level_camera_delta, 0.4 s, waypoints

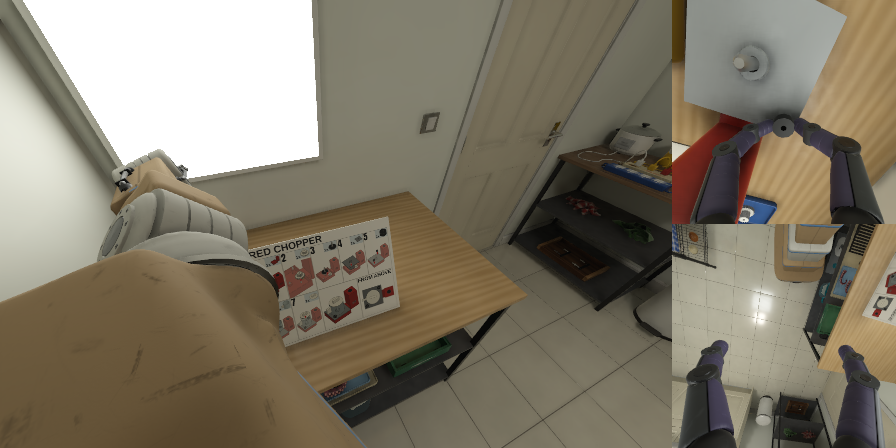R 411 163 10, 0 100 0, -54 0 84, 126, tips 0 -74 146, 0 74 147. L -414 663 532, 0 100 0, -68 0 74, 20, tips 0 18 146, 0 -18 146. Base. Head 57 40. Camera 723, 0 65 76, 100 0 0

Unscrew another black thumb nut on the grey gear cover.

R500500500500500500500 L500500501500536500509t500505500i500495500 B500501500
